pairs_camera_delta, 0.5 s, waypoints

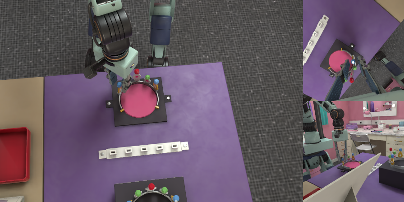R -94 -54 955, -4 38 93, -83 -52 17, 32. Camera 947, 4 -38 -93

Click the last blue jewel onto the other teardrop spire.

position x=+3 y=-13 z=-25 grip=+24
